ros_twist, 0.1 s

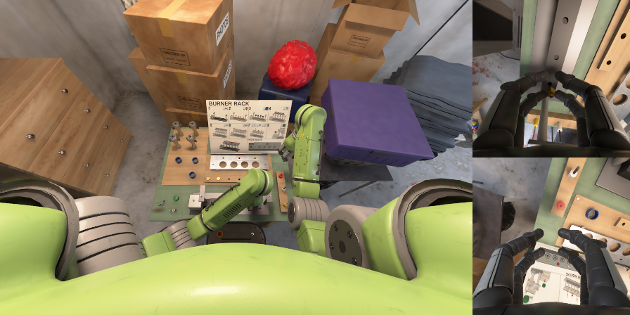R 455 -247 154, 0 0 -100, -35 94 0, 22, tips 19 -19 146, 18 19 147, -18 19 147, -18 -19 146. L 261 -69 81, 0 1 -100, 98 19 1, 9, tips 18 13 147, 18 -12 146, -18 -13 146, -18 14 147. Base. Head 0 62. Camera 96 -2 806, 47 0 -88, 0 -100 0

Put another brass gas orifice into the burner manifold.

right_twist: {linear: {x: 0.000, y: 0.000, z: 0.000}, angular: {x: 0.00, y: 0.00, z: 0.00}}
right_gripper: {position: 0.022}
right_thumb: {thumb_x: 0.000, thumb_y: 0.000, thumb_z: 0.000}
right_index: {index_x: 0.000, index_y: 0.000, index_z: 0.000}
right_middle: {middle_x: 0.000, middle_y: 0.000, middle_z: 0.000}
right_ring: {ring_x: 0.000, ring_y: 0.000, ring_z: 0.000}
left_twist: {linear: {x: -0.003, y: 0.000, z: -0.030}, angular: {x: 0.00, y: 0.00, z: 0.00}}
left_gripper: {position: 0.009}
left_thumb: {thumb_x: 0.000, thumb_y: 0.000, thumb_z: 0.000}
left_index: {index_x: 0.000, index_y: 0.000, index_z: 0.000}
left_middle: {middle_x: 0.000, middle_y: 0.000, middle_z: 0.000}
left_ring: {ring_x: 0.000, ring_y: 0.000, ring_z: 0.000}
cmd_vel: {linear: {x: 0.000, y: 0.000}, angular: {z: 0.00}}
head: {pan: 0.00, tilt: 0.00}
